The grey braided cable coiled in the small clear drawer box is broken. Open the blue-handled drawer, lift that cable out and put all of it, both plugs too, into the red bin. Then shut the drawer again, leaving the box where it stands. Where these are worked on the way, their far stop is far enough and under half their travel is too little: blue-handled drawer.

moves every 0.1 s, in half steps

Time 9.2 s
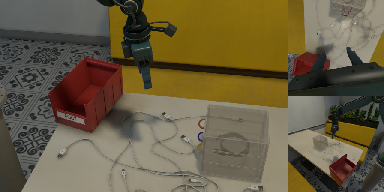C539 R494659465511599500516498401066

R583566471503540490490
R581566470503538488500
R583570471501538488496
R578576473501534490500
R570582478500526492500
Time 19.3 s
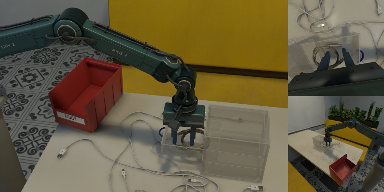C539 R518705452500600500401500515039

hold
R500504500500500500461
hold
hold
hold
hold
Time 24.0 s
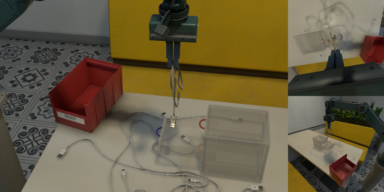C539 R509639455500600500401500514003

R444496545500484500500
R432496554500480500500
R420496565500476500500
R415496570500474500500
R409496575500472500500
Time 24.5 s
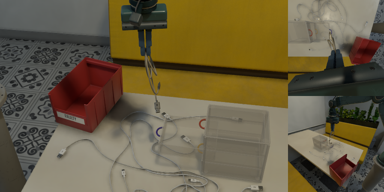C539 R490639470500600500400500494003

R409496575502472501500
R410496573501472502500
R408496572499472502500
R407496574500474500500
R410496573500474500500
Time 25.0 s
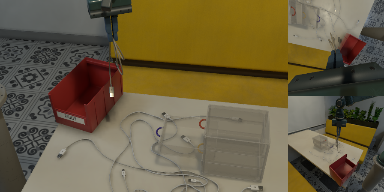C539 R467638489501600500404500471003

R409496575502472501500
R412496574501472502500
R412498572501474502500
R418502567499476502500
R434518553500480500500
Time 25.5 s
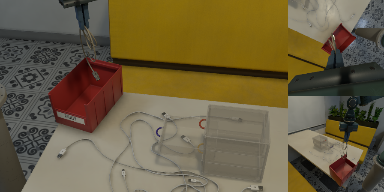C539 R446638506500600499413500450003

R452540539500484500500
R473566522502492501500
R489586511
R497598503
R500602500500500500500
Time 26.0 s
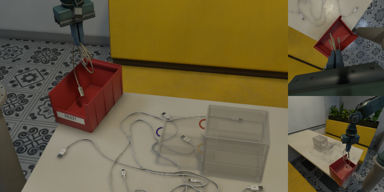C539 R441654510500600500416500446003

R501602498
R501602498
R501600498
R500600500
R500600500
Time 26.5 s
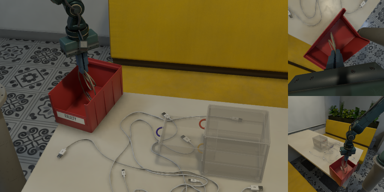C539 R441683510500600500416500446003

R499600502
R504588509
R509578521
R516560533
R519548545
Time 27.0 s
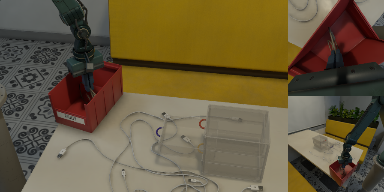C539 R443703515500600500416500446003

R521536545
R518530540
R512518526
R505508514
hold
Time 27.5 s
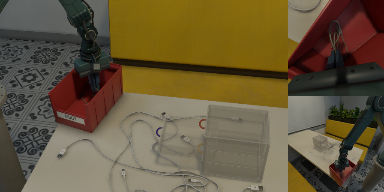C539 R446708522500600500416500446003

hold
hold
hold
hold
hold
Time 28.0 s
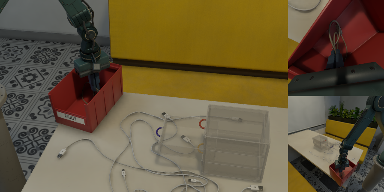C539 R446708522500600500416500446003

hold
hold
R500500500500500500532
hold
hold
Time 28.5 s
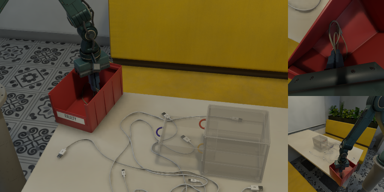C539 R446708522500600500416500446003

hold
hold
hold
hold
hold
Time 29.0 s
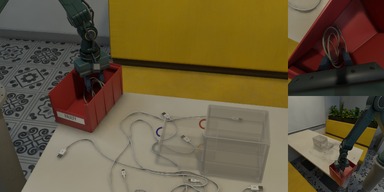C539 R446708522500600500416500446035

hold
hold
hold
hold
hold
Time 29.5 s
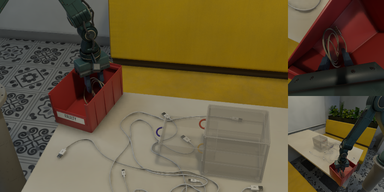C539 R446708522500600500416500446035

R500482500
R500460500
R500430500
R502412499
R506400493498498499500
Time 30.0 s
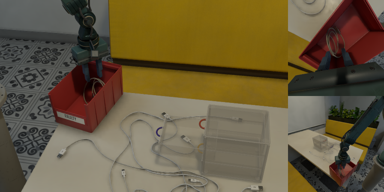C539 R446696522500600500416500446035

R512404485499494498494
R526424464496486493500
R543452441492476490487
R556480424489470487500
R561496419489468487493
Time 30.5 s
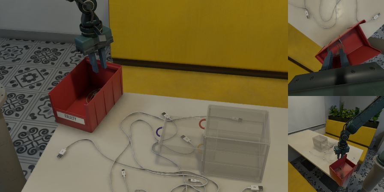C539 R456679509509600495427503432015

R564504416488468484500
R567504414488466484494
R564504416488466484500
R564504416490466483500
R567506412490466483500
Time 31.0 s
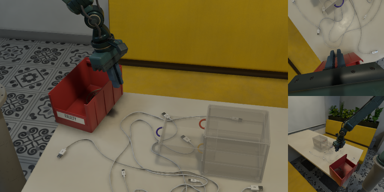C539 R472680488524597491450505413009

R567508412488468484491
R570512411488470484500
R570514411490472485500
R565520412493476488500
R561520421494480490500
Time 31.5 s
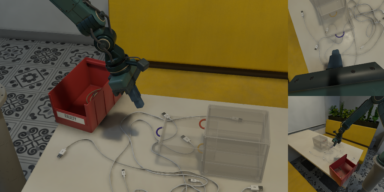C539 R489684466538592491473502404000

R548518436494484492500
R535512456495490495500
R516506478
R506502491
hold
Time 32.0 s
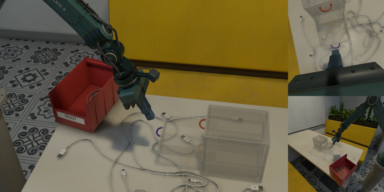C539 R495686458541591491479500402000

hold
hold
R498518501500498500500
R496538501
R494558500
R494564500
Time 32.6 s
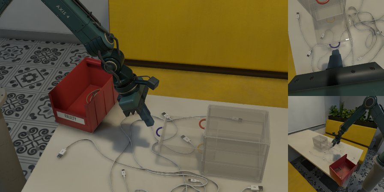C539 R495694459541591492480500402000

R498556499
R509538498
R528522495
R544516491
R551512489
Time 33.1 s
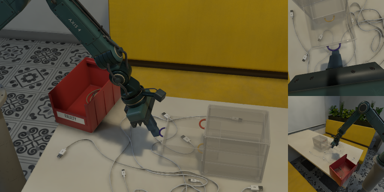C539 R500702457541591492480500402000

R546508490
R529504493
hold
hold
hold
R518502496
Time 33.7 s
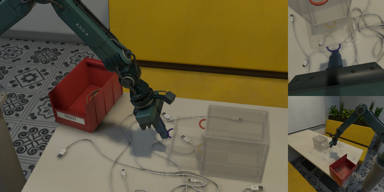C539 R505703456541591492480500402000

R535504493
R553508489
R559508487
R564506486
R564504486
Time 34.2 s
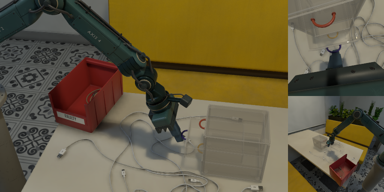C539 R518705454541591492480500402000

R555502488
R546502490
R533500492
R524500494
R516500496
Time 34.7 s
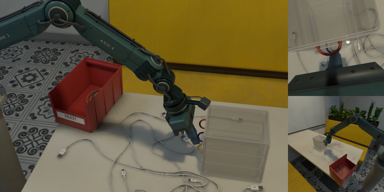C539 R528705452541591492480500402000

hold
hold
hold
R482496504500500500510
R467490508500500500525
